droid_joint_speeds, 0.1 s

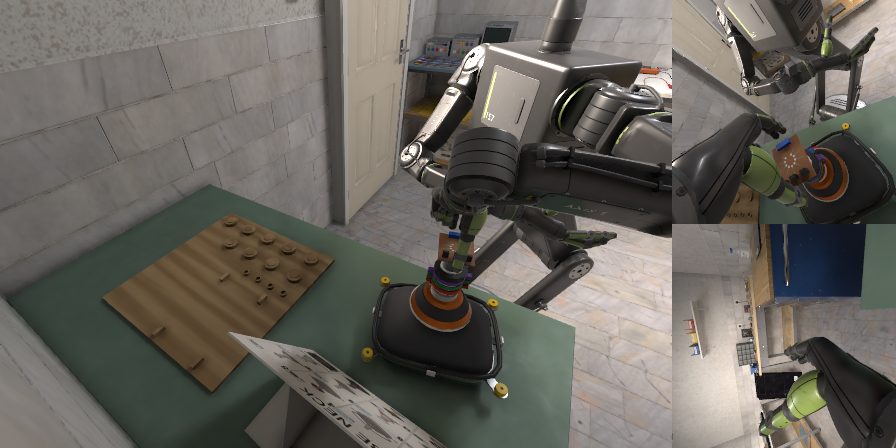R joints 40 -9 -90 95 -66 48 -119, 15 257 244, -93 11 34, -12 80 -59, 96, tips 15 -12 123, 21 106 124, 4 106 125, -13 107 122, -28 104 102. L joints 98 71 -90 95 130 -99 -89, 374 332 290, 0 0 -100, 47 88 0, 91, tips 15 8 124, 24 -99 125, 6 -98 125, -10 -42 60, -22 -40 55. Torso joints 450. Base. Camera 641 686 650, -13 -77 -62, -98 19 -3

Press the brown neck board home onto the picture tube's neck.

[0.00, 0.00, 0.00, 0.00, 0.00, 0.00, 0.00, 0.00, 0.000, 0.000, 0.000, 0.000, 0.000, 0.000, 0.000, 0.000, 0.000, 0.000, 0.000, 0.000, 0.000, 0.000, 0.000, 0.13, -0.07, 0.11, -0.24, 0.06, -0.28, 0.02, 0.07, 0.000, 0.000, 0.000, 0.000, 0.000, 0.000, 0.000, 0.000, 0.000, 0.000, 0.028, 0.019, -0.001, 0.002, 0.011, 0.000, 0.000, 0.000, 0.00]
